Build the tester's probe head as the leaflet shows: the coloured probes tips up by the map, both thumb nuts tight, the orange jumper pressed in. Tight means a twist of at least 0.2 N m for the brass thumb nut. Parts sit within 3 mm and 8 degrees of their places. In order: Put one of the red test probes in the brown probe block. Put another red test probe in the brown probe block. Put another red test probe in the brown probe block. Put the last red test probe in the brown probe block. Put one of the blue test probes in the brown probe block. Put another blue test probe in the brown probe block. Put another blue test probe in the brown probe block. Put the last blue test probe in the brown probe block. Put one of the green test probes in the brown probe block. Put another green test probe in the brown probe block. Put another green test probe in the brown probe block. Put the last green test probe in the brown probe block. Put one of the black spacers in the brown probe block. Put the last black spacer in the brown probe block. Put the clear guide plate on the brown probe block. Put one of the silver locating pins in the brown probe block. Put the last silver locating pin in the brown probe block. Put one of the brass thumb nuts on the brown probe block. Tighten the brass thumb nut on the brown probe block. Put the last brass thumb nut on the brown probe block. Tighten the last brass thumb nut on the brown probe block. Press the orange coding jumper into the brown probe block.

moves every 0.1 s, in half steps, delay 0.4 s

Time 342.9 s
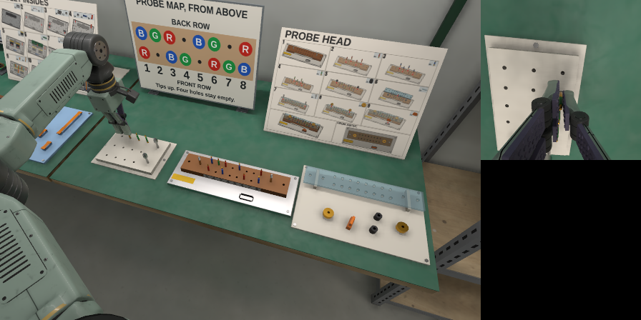C551 R415636392500600500521500598004e403582303

R598500451
R598500453
R600500452
R600502450
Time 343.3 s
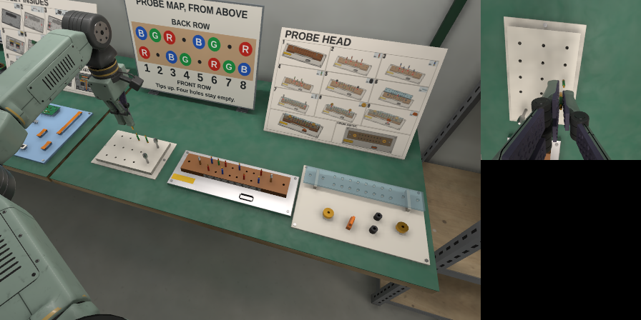C551 R427626386499600500521500598004e402577299

R602502450
R598500453
R600500452
R600500450
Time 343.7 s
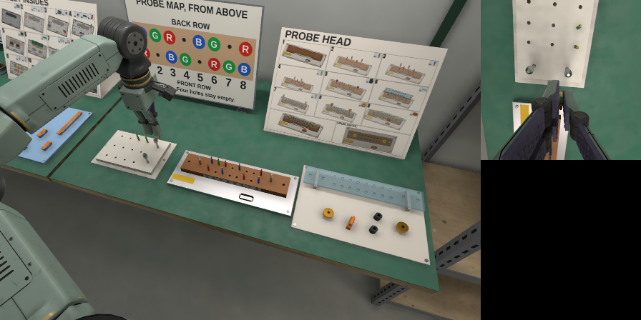C551 R448626375499600500521500598004e402574299

R598500453
R592500454
R582504460
R559518471
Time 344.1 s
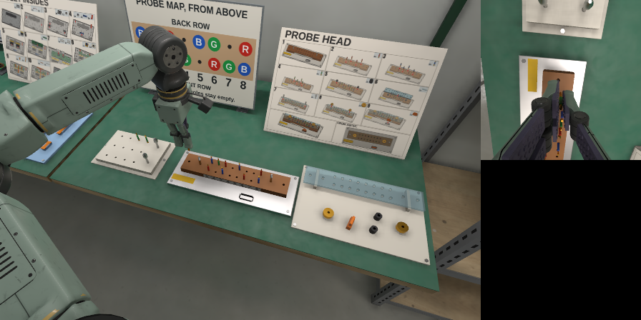C551 R470626365499600500521500598004e406572302

R532534485
R513542493
R502538500
R500522500
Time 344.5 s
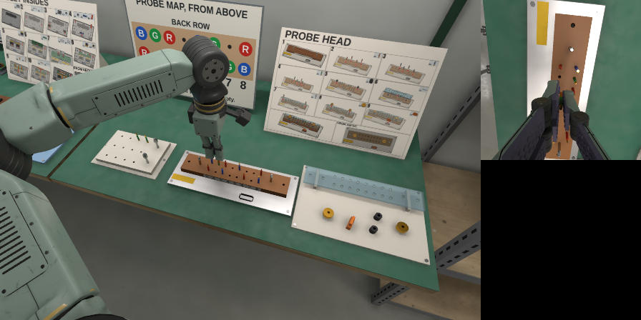C551 R489627355499600500521500598004e413570308

hold
hold
R500510500
R500520500
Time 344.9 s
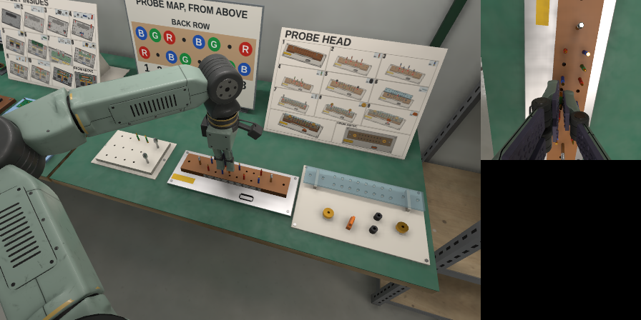C551 R492635354500600499521501598004e413574309

R500524500
R500522500
hold
R500504500500500500514
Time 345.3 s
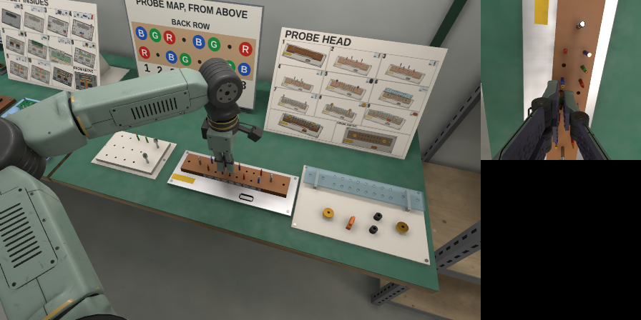C551 R492637354500600500521500598004e413575310

R500498500500500500506
hold
hold
R500496500
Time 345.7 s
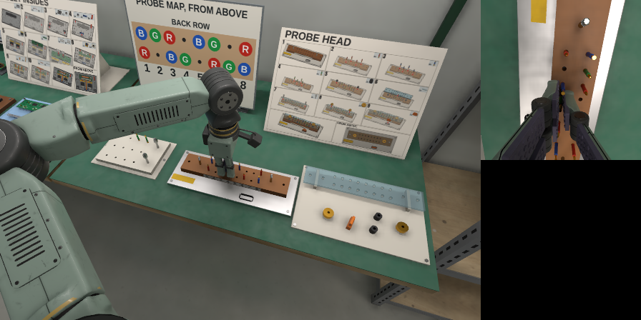C551 R492640354500600500521500598004e413576310

R500480500
R496462501
R483450508
R467448517500500500503
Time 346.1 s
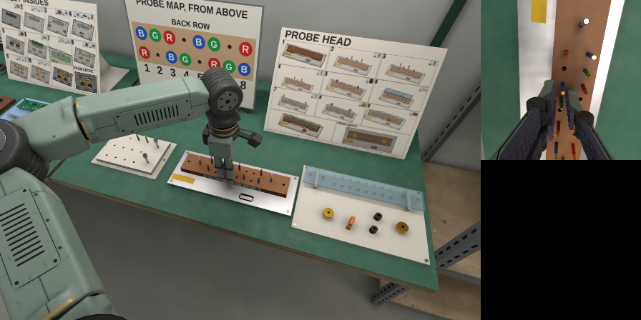C551 R492640354500600500521500598012e413576310

R443470530
R421492541
R408502546
R409504546
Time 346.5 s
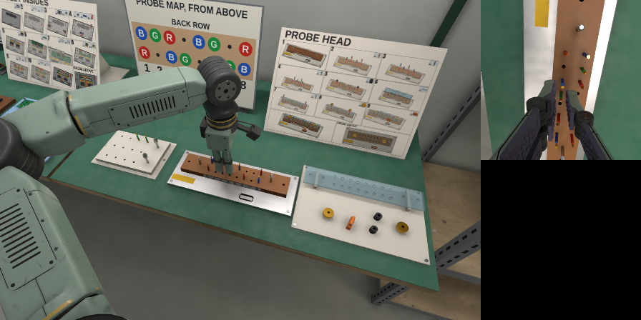C551 R489631355500600500521500598012e412572307

R408502546
R408502546
R408502546
R408504546
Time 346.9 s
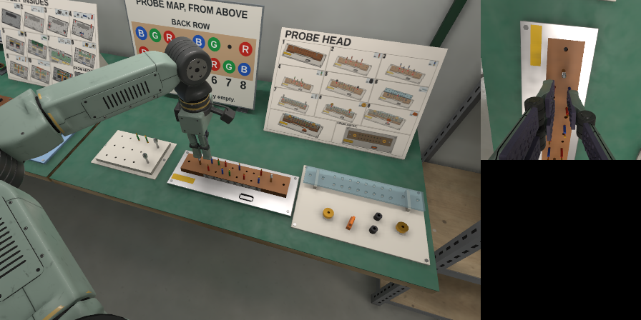C551 R472629364500600500521500598015e405574302

R408504548
R412502547
R410502548
R413504545
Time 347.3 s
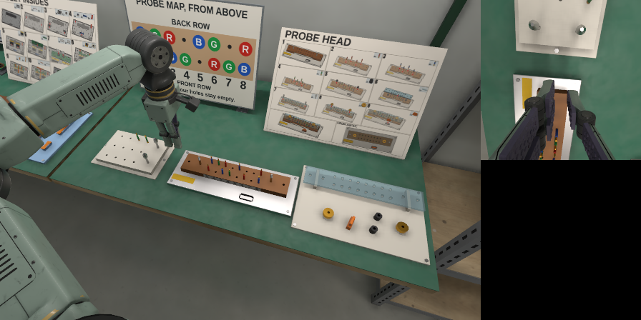C551 R452629374501600499521501598015e402577299

R426510538
R443516528
R469524517
R489528508
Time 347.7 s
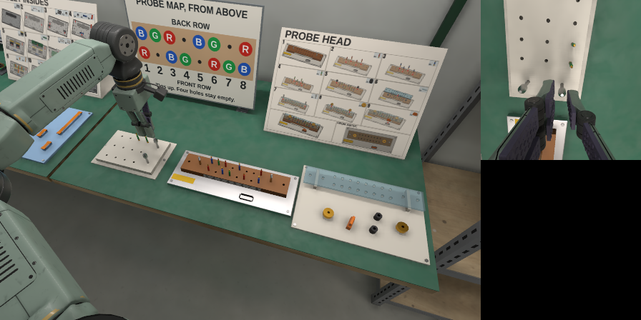C551 R432630384501600499521501598015e402579300

R500520502
hold
hold
hold
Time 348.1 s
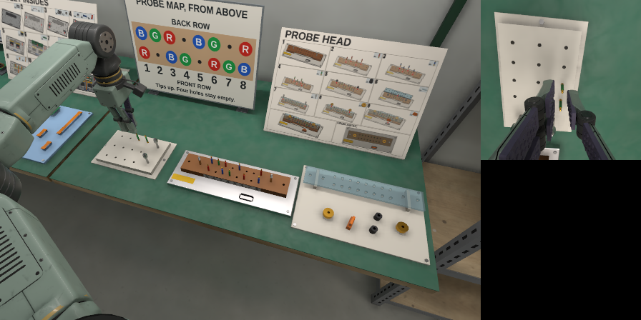C551 R421634390501600499521500598015e403582302

R500512500
R500526500
R500530500
R500524500500500500485
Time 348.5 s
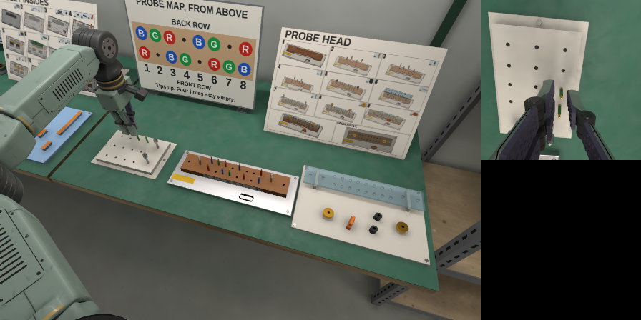C551 R421636390500600500521500598015e403582302

R500516500
hold
hold
R500500500
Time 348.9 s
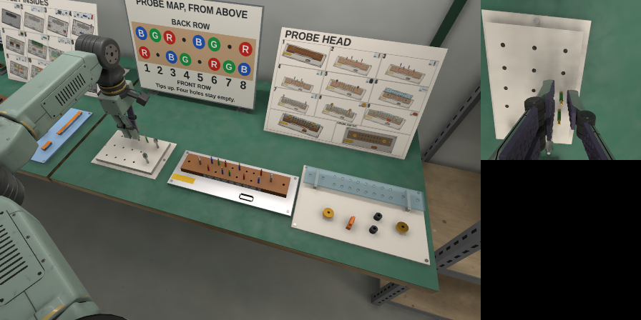C551 R421641390500600500521500598015e402585302

hold
R500498500
R500480500
R500460500
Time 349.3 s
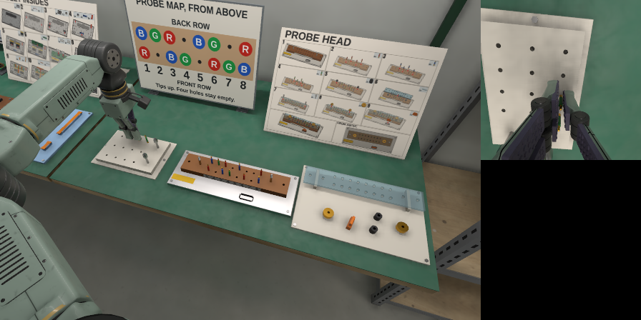C551 R421642390500600500521500598004e402585302

R502440500
R509430496
R540446485
R570470473
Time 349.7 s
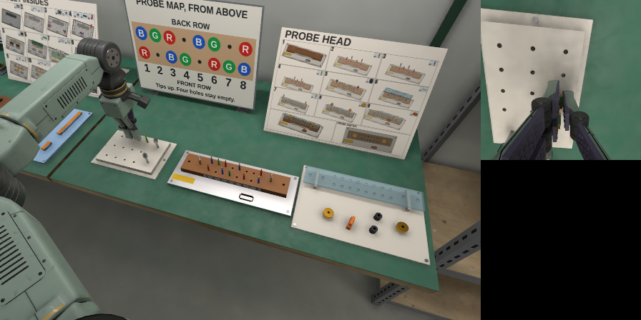C551 R421639390500600500521500598004e402583302

R585488466
R592496462
R596500461
R596500461
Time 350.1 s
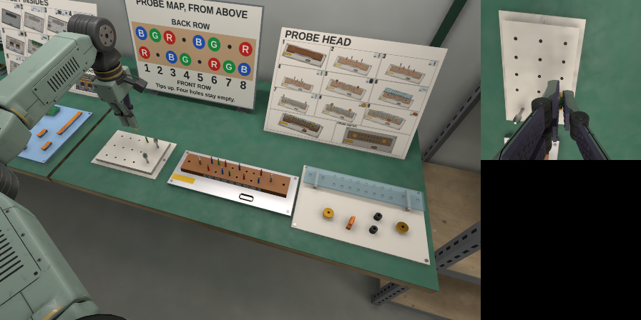C551 R427627388500600500521500598004e403577301

R596500461
R596500461
R597500463
R595500464
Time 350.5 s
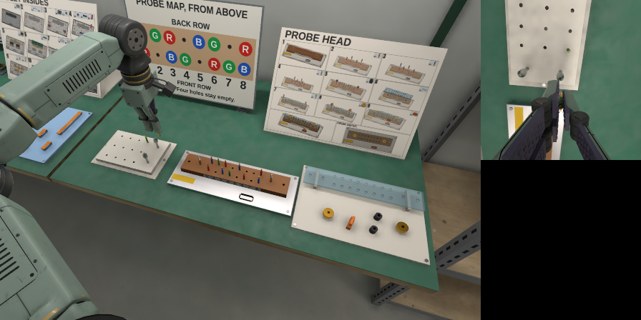C551 R447626379499600500521500598004e404575301

R596500461
R594500462
R596500461
R595500464
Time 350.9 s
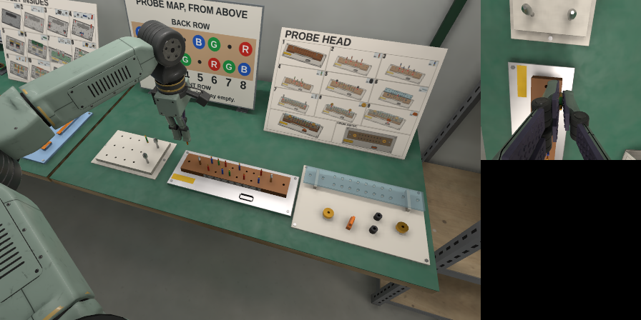C551 R468626371500600500521500598004e409573305

R585502466
R573506470
R547520482
R523536491
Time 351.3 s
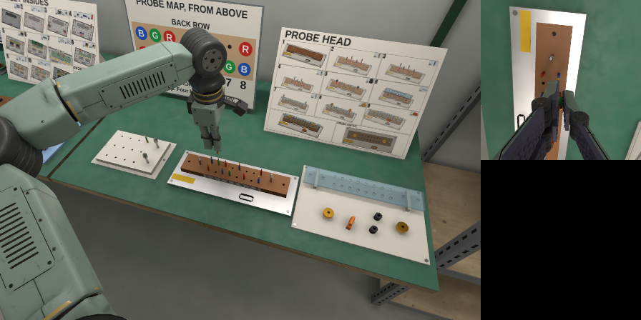C551 R489626363500600500521500598004e417571311

R507540496
R502534500
R500520500
hold
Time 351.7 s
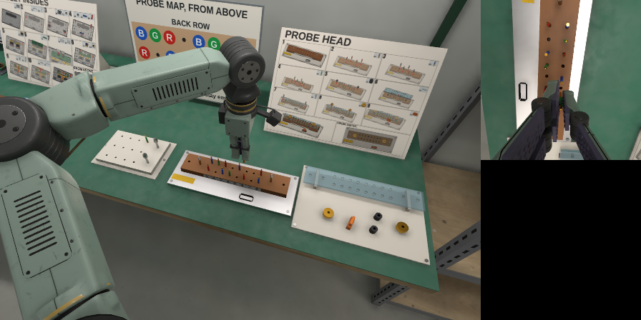C551 R502629358500600500521500598004e423571316

hold
hold
R500508502
R500518502
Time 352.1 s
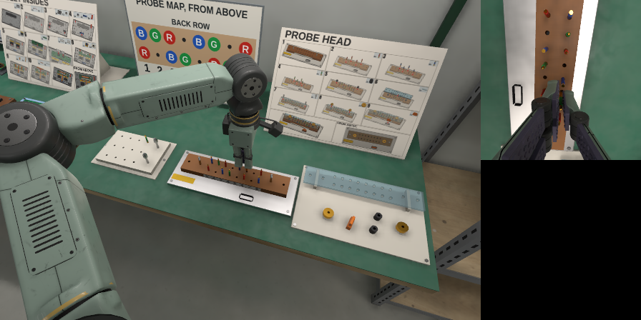C551 R503635357500600500521500598004e423574316

R500524502
R500522500
hold
R500504500500500500514
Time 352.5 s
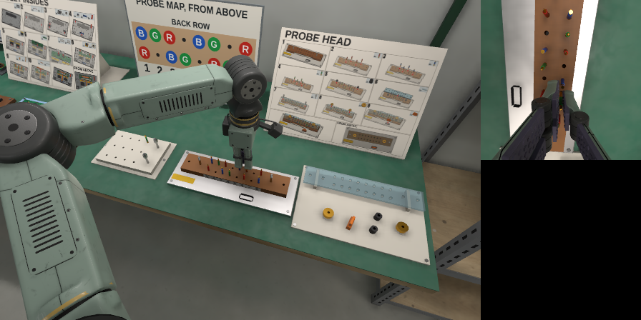C551 R503637357500600500521500598004e423575316

R500500500500500500506
R500498500
hold
R500496500
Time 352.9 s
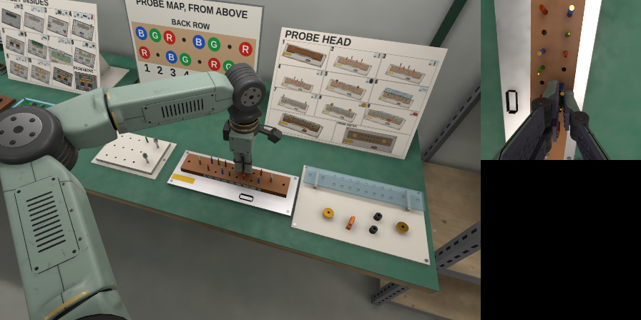C551 R503640358500600500521500598006e422576317

R500480500
R498462500
R483450508500500500503
R464448516
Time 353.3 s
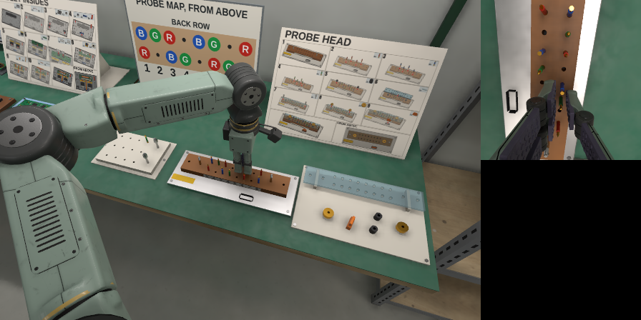C551 R503640357500600500521500598012e422576317

R436468526
R413492535
R404504539
R404504539
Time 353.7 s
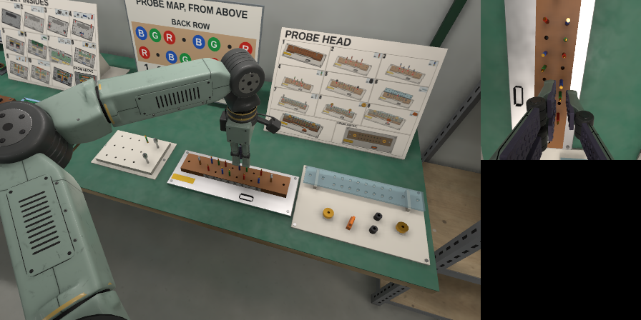C551 R499630359500600500521500598015e421572314

R404502539
R404502539
R404502539
R404502539
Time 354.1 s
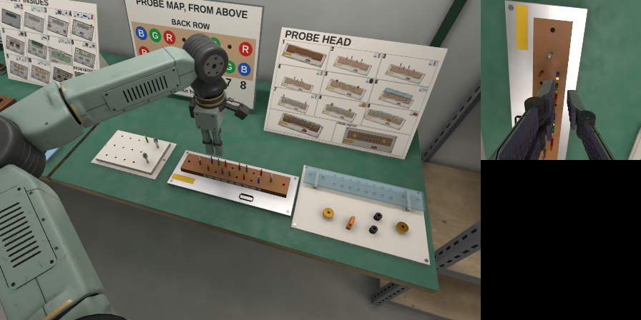C551 R479629367500600500521500598015e411573308

R406504538
R406504538
R404502539
R406502538
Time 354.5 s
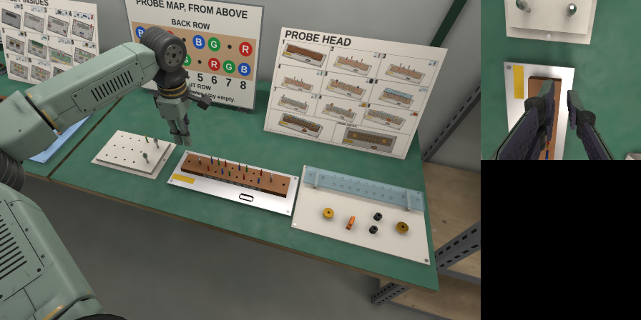C551 R458630376501600499521501598015e405576303

R421508533
R438516525
R466526513
R487530505
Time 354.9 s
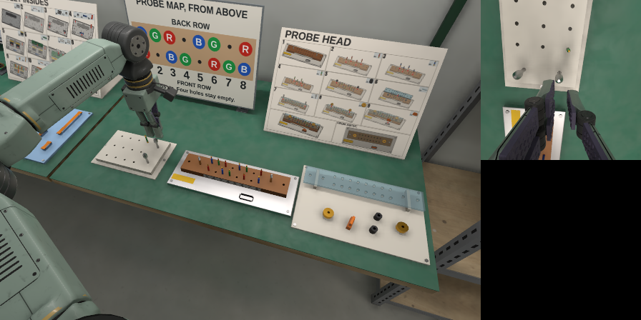C551 R437630384501600499521501598015e403578301

R498520502
hold
hold
hold
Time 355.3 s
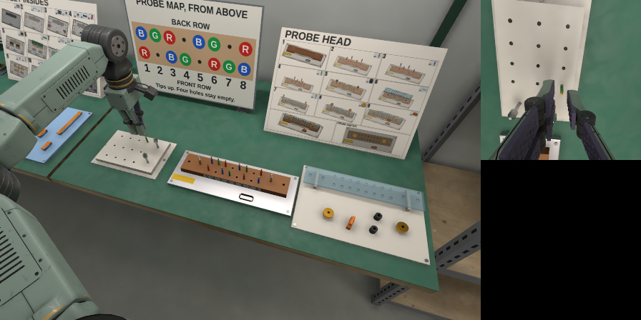C551 R428635387500600499521501598015e402581301

R500512500
R500526500
R500530500
R502524500502500500485
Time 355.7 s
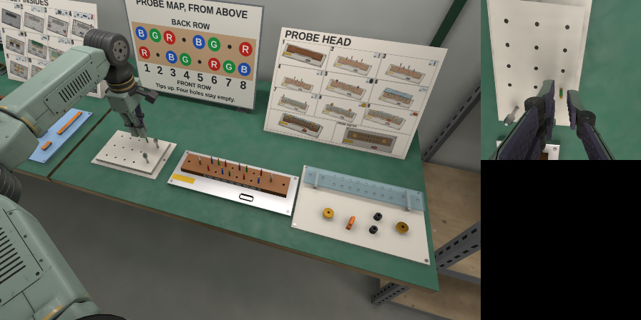C551 R429636388500600500521500598015e402581302

R500514500
hold
R500502500
hold
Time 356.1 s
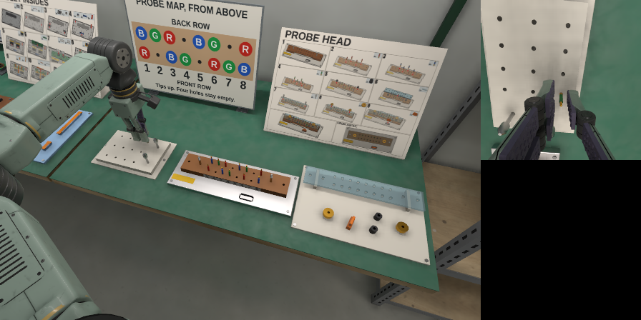C551 R429641388500600500521500598014e402584301

hold
R500498500
R500480500
R500456500
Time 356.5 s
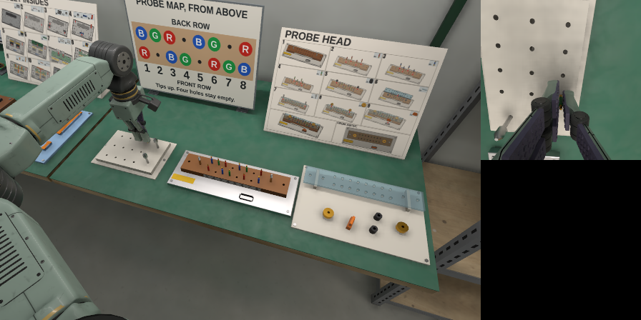C551 R429642388500600500521500598004e401584301

R505434497
R515424493
R546446478
R580474463
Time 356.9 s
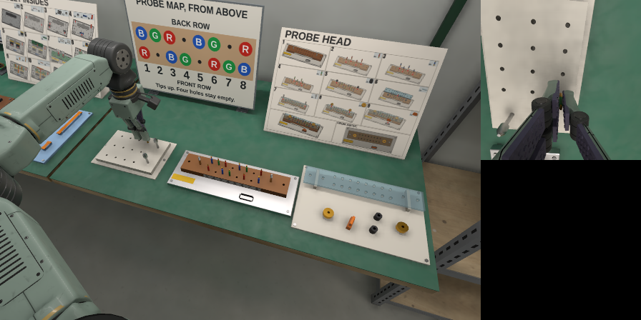C551 R429638387500600500521500598004e402582301

R596494453498500500500
R598498451
R598500451
R598502451
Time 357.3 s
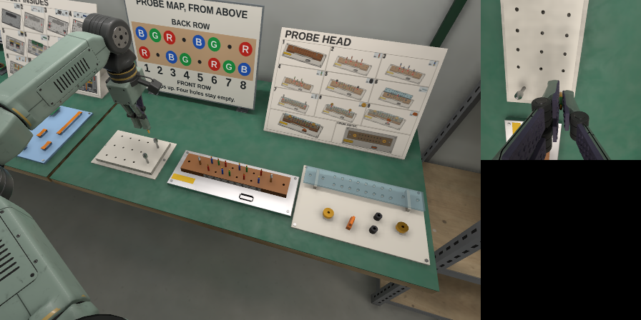C551 R438626383500600501521499598004e403576300

R600502452
R598500453
R600500450
R598500451
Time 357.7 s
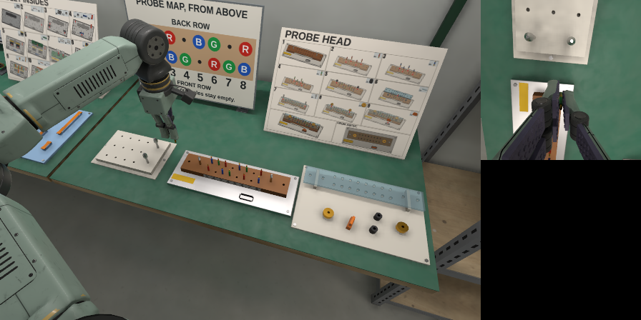C551 R460626372499600500521500598004e405573301

R600500452
R598500453
R592500454
R583504458
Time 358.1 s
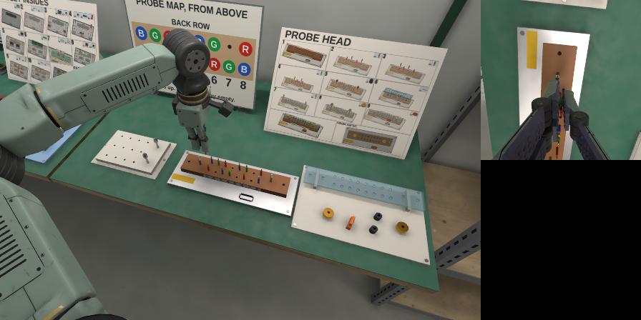C551 R481626361500600500521500598004e410571306

R557520472
R530536486
R511540496
R504536499
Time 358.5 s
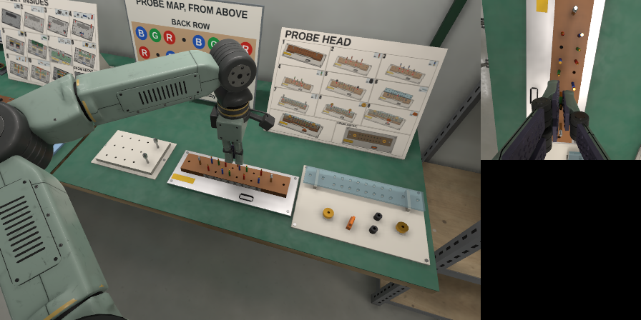C551 R502627352500600500521500598004e420568313

R500522500
hold
hold
R498510500
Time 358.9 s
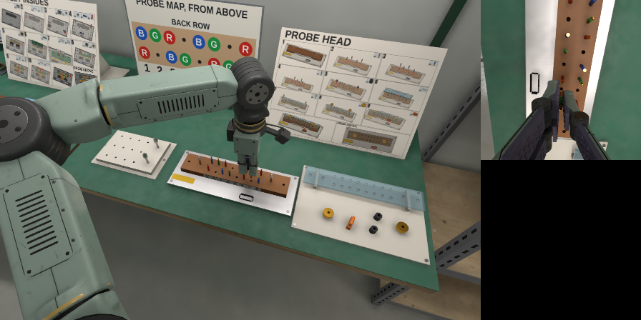C551 R506634350500600500521500598004e422571315

R500522500
R500526500
R500522500
R500512500
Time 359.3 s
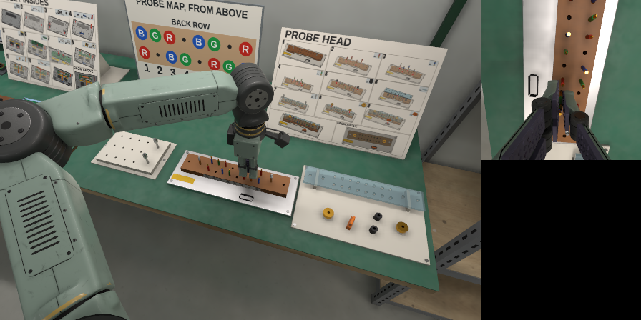C551 R506636350500600500521500598004e422572315

R500504500500500500514
R500500500500500500506
hold
hold
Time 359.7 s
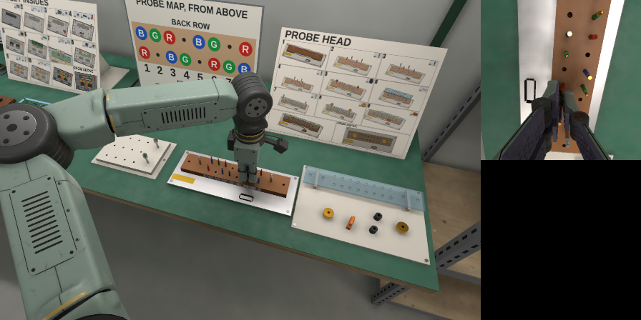C551 R506640350500600500521500598004e422574316

R498496500
R500480500
R504462499500500500518
R517450492500498500500
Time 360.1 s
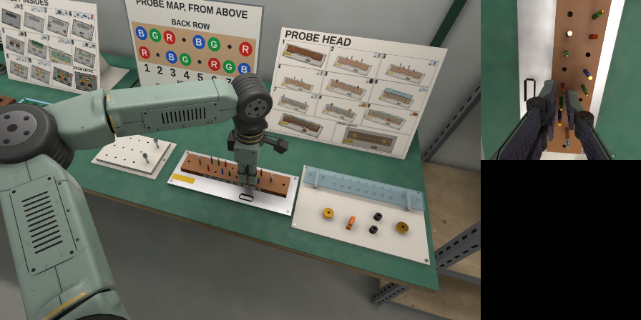C551 R506640350500600500521500598012e422574316

R534450485500496500500
R562472473500494500500
R586496461500492500500
R597506457500490500500e574516542
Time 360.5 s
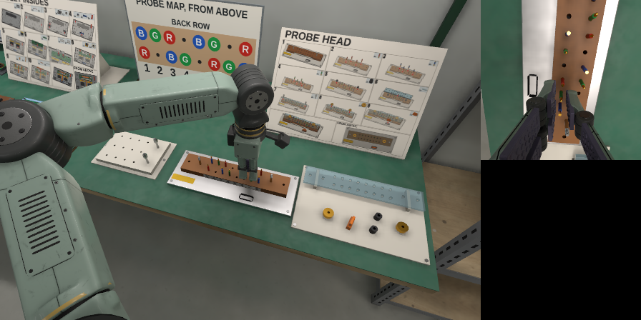C551 R507633349500600500521500598017e423570315

R597506457500490500500e578522541
R595508457500490500500e582508532
R595508455500490500500
R595508455500490500500
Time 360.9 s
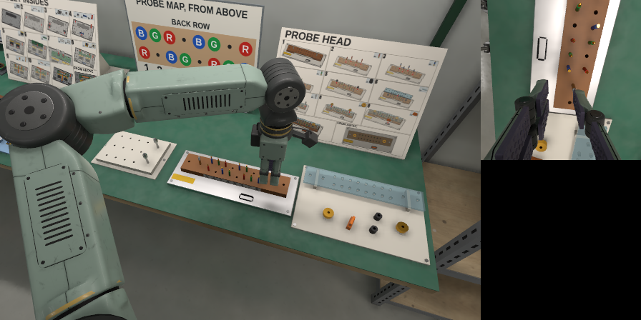C551 R524630342500600500515500599030e436569321

R595506457500490498500
R593506458500490498500
R595506457500492498500
R593506458500492500500
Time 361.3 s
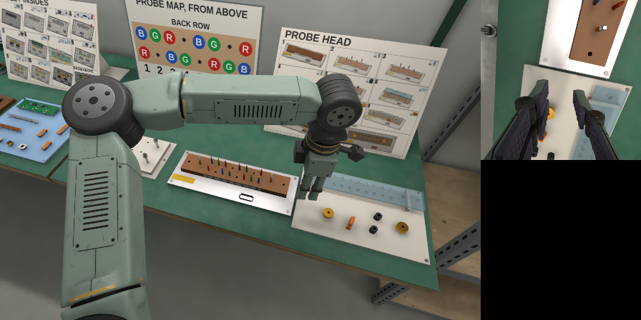C551 R545632332499600500507500600030e455569327

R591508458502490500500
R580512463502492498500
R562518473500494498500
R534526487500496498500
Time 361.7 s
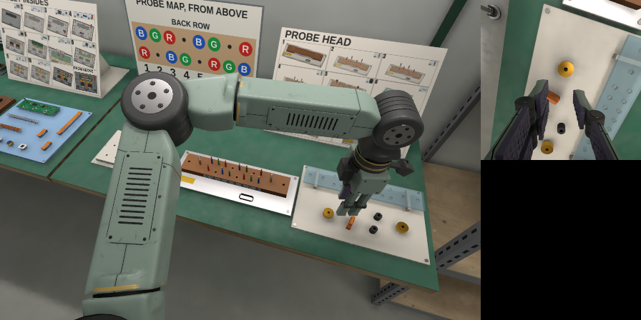C551 R565633323499600500500500600030e476569328

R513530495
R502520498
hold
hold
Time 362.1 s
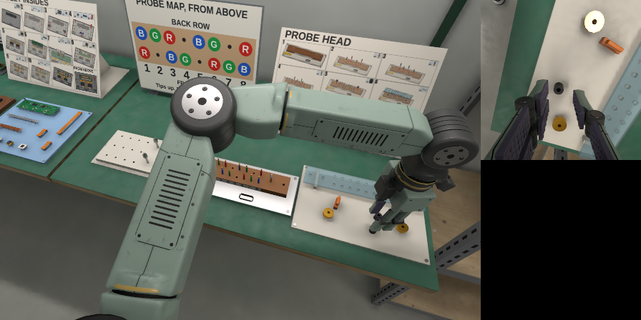C551 R579637317499600500495500600030e489571326

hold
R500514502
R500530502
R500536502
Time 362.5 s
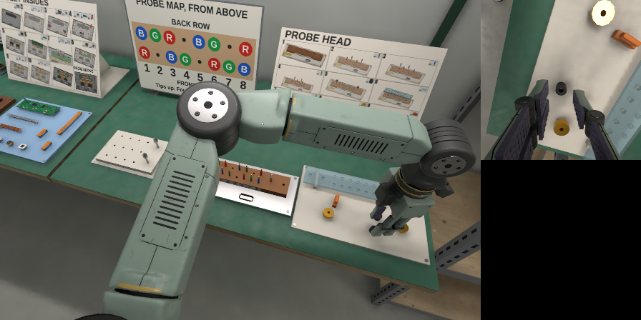C551 R579640317500600500495500600030e489572327

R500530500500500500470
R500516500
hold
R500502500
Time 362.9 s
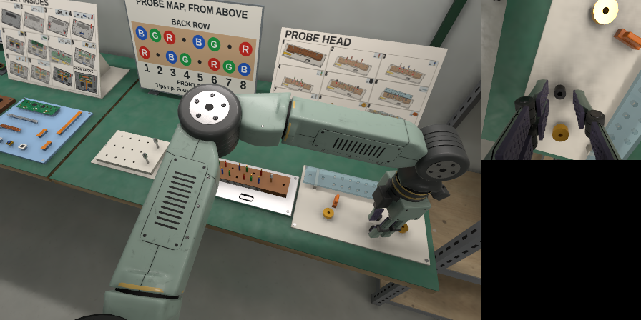C551 R579645317500600500495500600030e490575327

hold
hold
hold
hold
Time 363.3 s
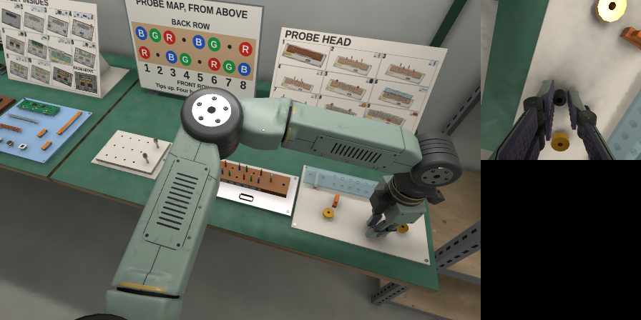C551 R579647317500600500495500600014e490576327

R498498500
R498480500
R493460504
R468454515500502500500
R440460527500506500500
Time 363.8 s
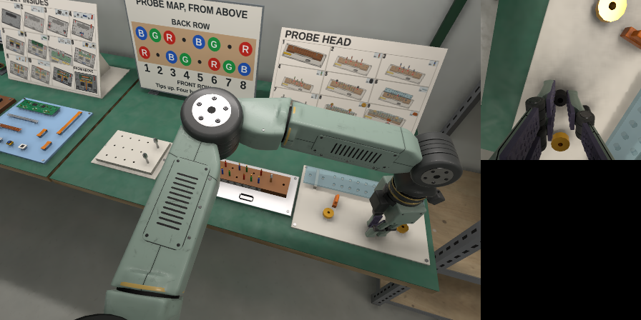C551 R579647317500600500495500600013e490576327

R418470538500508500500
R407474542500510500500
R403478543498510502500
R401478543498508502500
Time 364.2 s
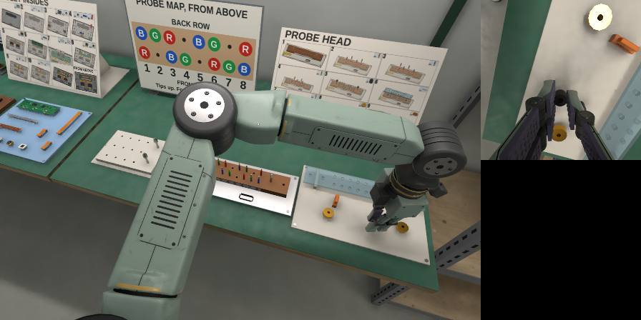C551 R574639319500600500496500600013e482571328

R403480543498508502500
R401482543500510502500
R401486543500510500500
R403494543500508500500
